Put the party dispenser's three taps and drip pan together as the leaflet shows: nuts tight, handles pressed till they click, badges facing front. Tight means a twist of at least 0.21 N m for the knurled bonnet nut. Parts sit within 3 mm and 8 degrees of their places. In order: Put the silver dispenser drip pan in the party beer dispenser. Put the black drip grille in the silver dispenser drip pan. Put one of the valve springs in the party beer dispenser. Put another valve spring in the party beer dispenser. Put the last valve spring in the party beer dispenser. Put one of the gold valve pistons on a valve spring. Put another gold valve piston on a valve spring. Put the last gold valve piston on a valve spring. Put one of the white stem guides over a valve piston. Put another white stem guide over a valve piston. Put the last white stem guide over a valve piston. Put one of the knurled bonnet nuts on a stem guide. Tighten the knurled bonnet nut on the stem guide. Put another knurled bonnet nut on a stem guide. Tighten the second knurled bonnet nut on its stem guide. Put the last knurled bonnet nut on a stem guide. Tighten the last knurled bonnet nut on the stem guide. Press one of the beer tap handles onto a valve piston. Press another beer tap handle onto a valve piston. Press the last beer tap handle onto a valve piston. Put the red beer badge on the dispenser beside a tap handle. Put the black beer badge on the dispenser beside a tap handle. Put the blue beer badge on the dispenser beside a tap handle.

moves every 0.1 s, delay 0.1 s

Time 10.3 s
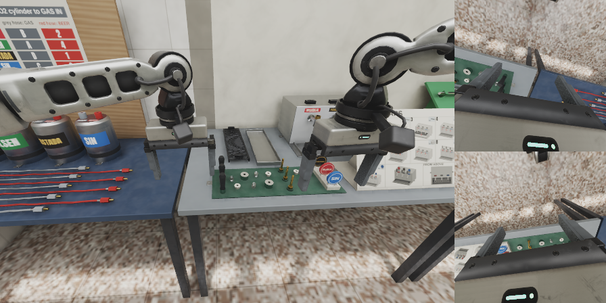C532 R552566315500600500401500486110e603493268 L476572328500600500401500486110e418524286 E493531

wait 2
R499499500500501501500
R498498500500503503500
R497497501501506506500e505501494
R497495501501508508500
R495493501501510510500e508502489
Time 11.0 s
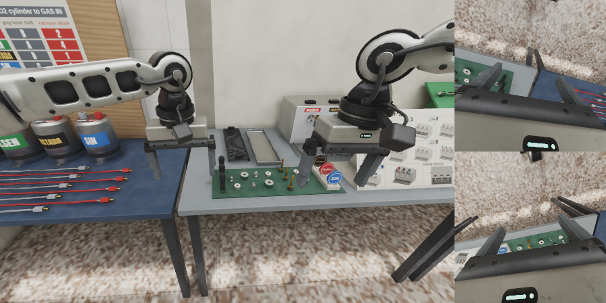C532 R551565315494600501401494492110e604494267 L476572328500600500401500486110e418524286 E493531

R493491502501512513500e509502487
R492488503501514516500e511504486
R491486505501516518500e512505484
R490482507501517520500e513507483
R490478508500519522500e515510482
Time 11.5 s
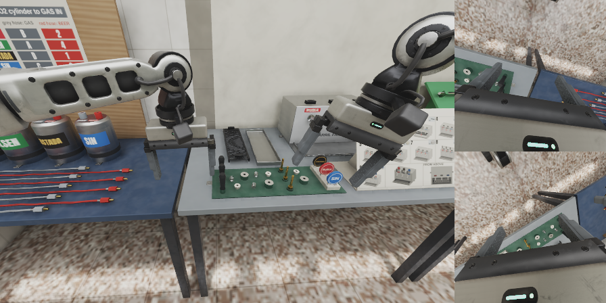C532 R546559317467594507408466517110e610495260 L476572328500600500401500486110e418524286 E493531

R490474510499521525500e516512481
R491469512499522528500e516515481
R493464515499522531500e517517481
R497460516497523534500e517520482
R501456518495523536500e516523483
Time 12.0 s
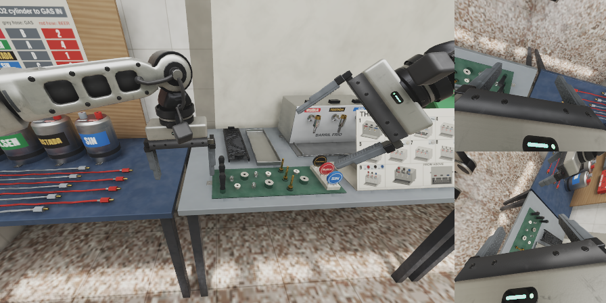C532 R542542324430567526450429549110e619503250 L476572328500600500401500486110e418524286 E493531

R506453519494522538500e515526486
R511452520492522540500e515529488
R517453521489520543500e514532492
R522455522487518544500e512533496
R527460523485516545500e510533499
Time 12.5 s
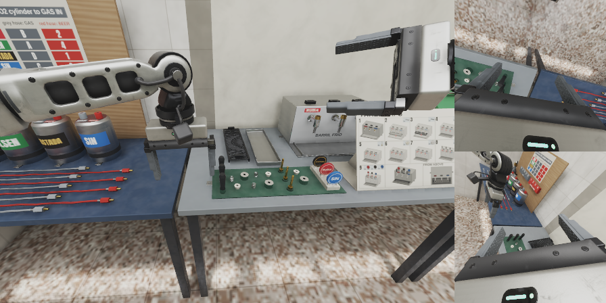C532 R548517334415512552532434568110e627517243 L476572328500600500401500486110e418524286 E493531

R528467522482514546500
R528475523480511546500
R525484525478508546500
R518493527475504545500
R509502527472501543500
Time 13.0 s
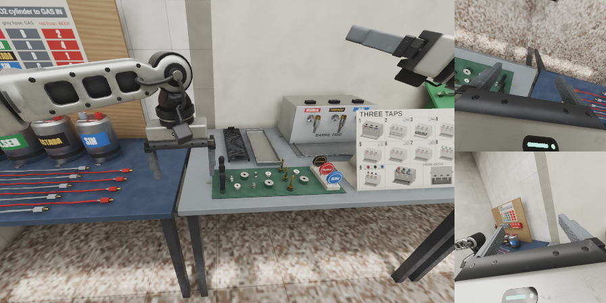C532 R562503348437473573573513567110e631535246 L476572328500600500401500486110e418524286 E493531

R499510526470498540500
R486516523469495536500e493519530
R473521520467493532500e491512532
R464526516464492529500e488506534
R463529513462494526500e488500531
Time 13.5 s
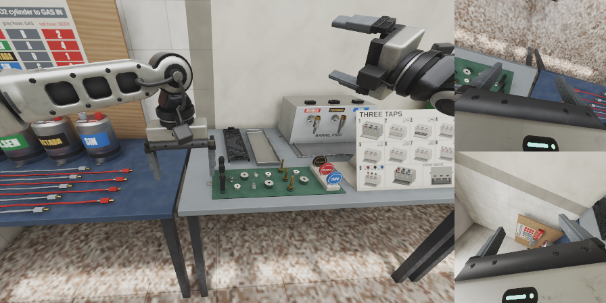C532 R555511360448484584533587537110e627546261 L476572328500600500401500486110e418524286 E493531

R471533511460498523500e488493527
R483536511458503521500e489489523
R494538510457509519500e490486519 Le501501500
R501537506457513517500e490482517 Le501501500
R505534500458516514500e490479514
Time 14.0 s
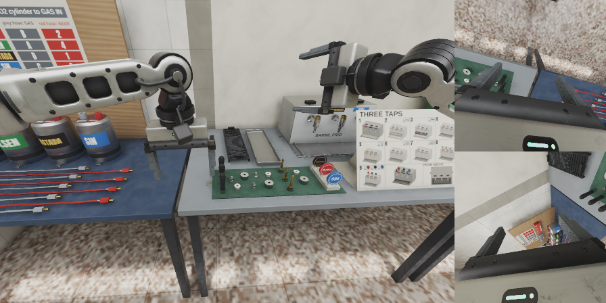C532 R544530366450530582493592462110e620542275 L476572328500600500401500486110e418523286 E493531

R507530494461519512500e490477512
R510526488463521509500e491479510
R512521484466522507500e491478508
R514515480469523505500e491475505
R517509477471525502500e491475503
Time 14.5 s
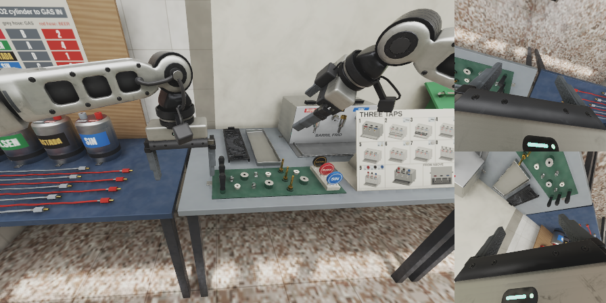C532 R549544360468574560455544422110e615531281 L476572328500600500401500486110e418523286 E493531

R519504475474525500500e491476502
R519500474477525499500e492477500
R520497474479525498500e493478498
R520496475481524498500e494479497
R519498478483523498500e495482496
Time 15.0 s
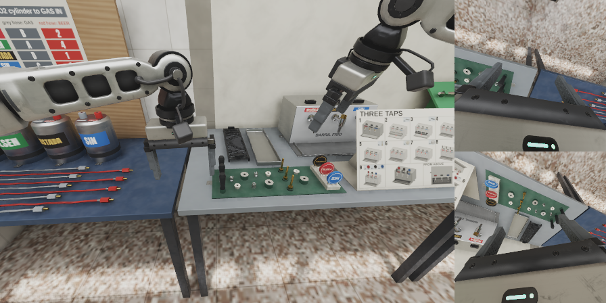C532 R560545347491595531421512440110e611518281 L476572328500600500401500486110e418524286 E493531

R518501481485521498500e496486496
R516504486488519499500e498491496
R514506489491516500500e499494497
R512507492492513500500e500496496
R510507494493511500500e500496497
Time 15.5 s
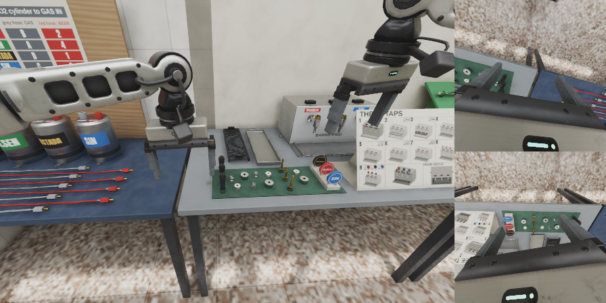C532 R569546338500600509405503470110e610511278 L476572328500600500401500486110e418523286 E493531

R508506495495510501500e501497497
R506505496496508501500e501499498
R505504497497506500500e500499499
R503502498498504500500
R502501499
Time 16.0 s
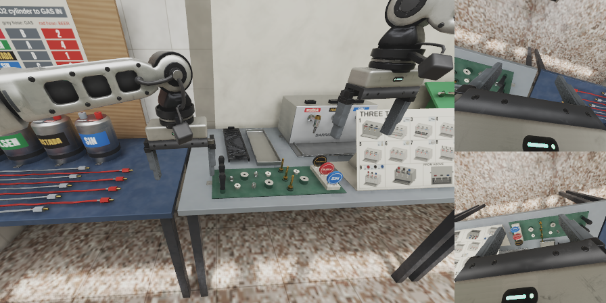C532 R572549336500600501401500485110e610510277 L476572328500600500401500486110e418524286 E493531

hold
hold
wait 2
L501500499500499499500
L504500498499498497500
L508500497498497494500e498499499
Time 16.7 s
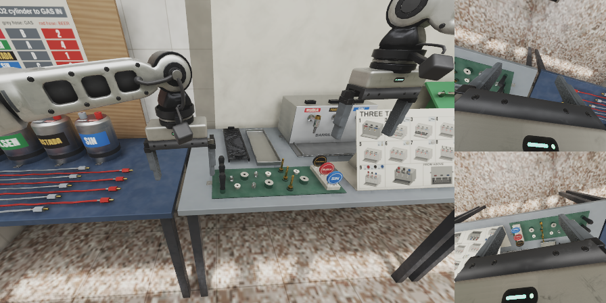C532 R573549336500600500401500486110e611510277 L477572328501600500401501485110e418524286 E493531

L512500495498495492500e496499498
L515499493497493489500e493501497
L518498492495491486500e492500496
L521496491494488484500e492498496
L525492490492486481500e490499495
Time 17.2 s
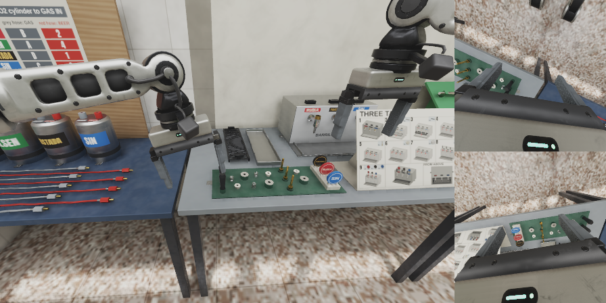C532 R573549336500600500401500486110e611510277 L485571325521598495406519472110e416523285 E493531

L527487489490484479500e488500494
L528483490488481478500e487500493
L529477491485479476500e486500492
L527472494482476474500e485500491
L525466498479474473500e485501491
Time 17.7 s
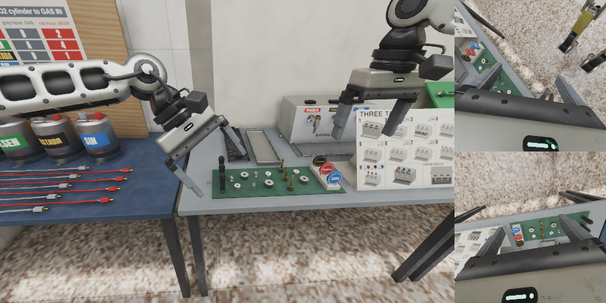C532 R573549336500600500401500486110e611510277 L500562320562578491436543436110e410523281 E493531

L521461503476472472500e484502490
L515458510472470472500e483503489
L507456517469469471500e483502488
L499457524466468470500e483501487
L489461531463467470500e483502486
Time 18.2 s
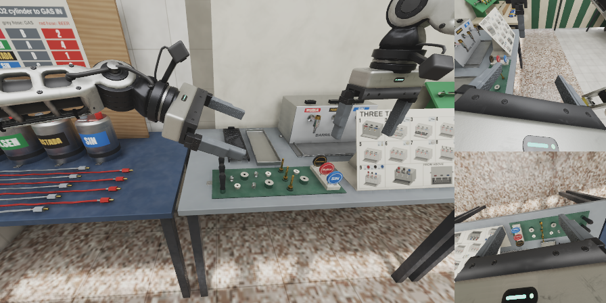C532 R573549336500600500401500486110e611510277 L508540325594533509503516401110e401523275 E493531

L478467537461466470500e482504485
L467476540459466469500e484502485
L458488541457465468500
L450501540456465469500
L444515535456465470500
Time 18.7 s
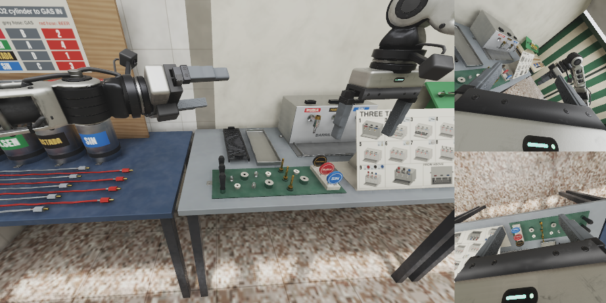C532 R573549336500600500401500486110e611510277 L491528345582504557544432442110e393524267 E493531

L439527527456464471500
L437539516457464472500
L438548504458464474500
L442553492459465477500
L448552480461466481500
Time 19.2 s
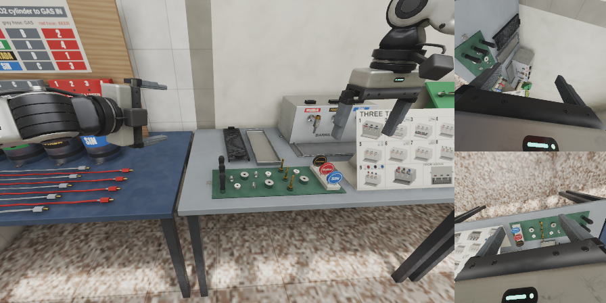C532 R573549336500600500401500486110e611510277 L458547353537532587502406533110e385526257 E493531

L455548470464468485500
L463540463467472489500
L471533459469476492500
L478526456471480495500e497493491
L483519454473483497500e497493491
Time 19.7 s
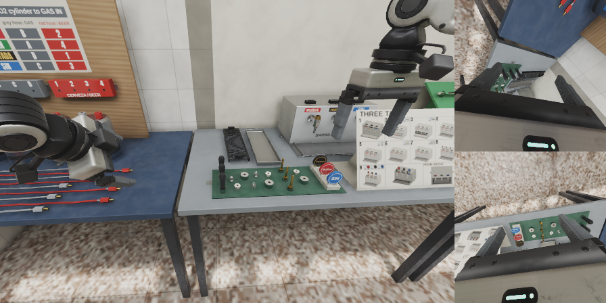C532 R573549336500600500401500486110e611510277 L437570334508576564452446570110e381527250 E493531

L486514453475486498500e498495492
L489511454476488498500e499495493
L492507457478490499500
L494503461480493500500
L496501465483494500500
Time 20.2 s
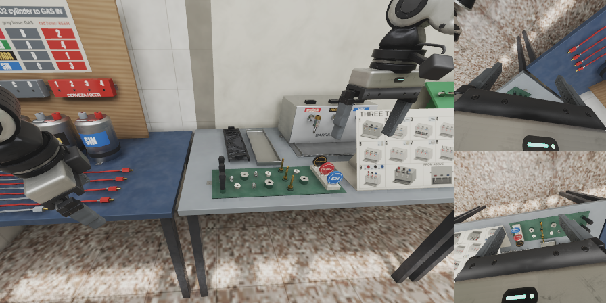C532 R573549336500600500401500486110e611510277 L431576309501597526433482572110e379524245 E493531

L497499469486495500500
L497498474488497501500
L498498480490498501500
L499499486493498500500
L499499492496499500500
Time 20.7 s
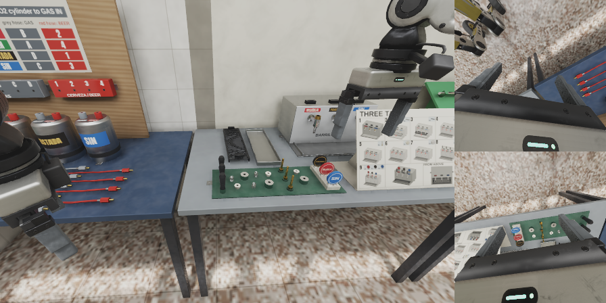C532 R573549336500600500401500486110e611510277 L430576294500600503428498569110e379524242 E493531

hold
L500500500
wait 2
B500500499
B499500495
B499500488
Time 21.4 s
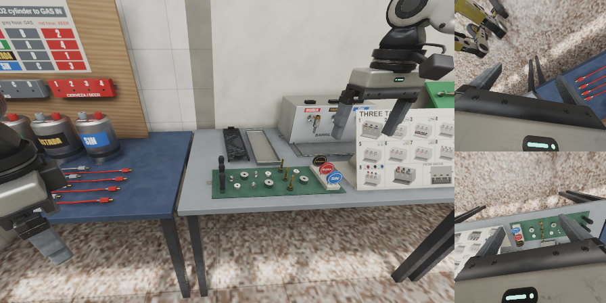C532 R573549336500600500401500486110e611510277 L430576293500600500427500569110e378524242 E493531

B498500480
L501500500 B497500472
B496500465
R501500499 B495500459
B495500452
